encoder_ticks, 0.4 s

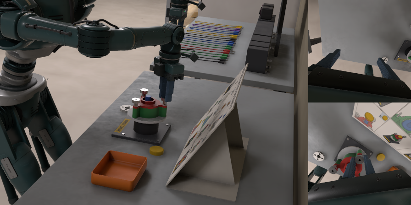R joints 91 15 -94 78 -88 87 -165, 505 -34 962, -1 0 -100, 74 -68 -1, 25. L joints 113 66 -103 101 -80 96 -145, 440 352 1062, 0 0 -100, 0 -100 0, 110. Torso joints 409. Base. Camera 841 -1533 1540, -22 90 -37, 96 27 8
3081,2223,982,2940,1048,3038,175,25,3330,2801,878,3200,1142,3140,395,110,409,0,0,2048

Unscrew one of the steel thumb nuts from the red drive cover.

3079,2223,980,2939,1046,3035,185,40,3330,2801,878,3200,1142,3140,395,110,409,0,0,2048
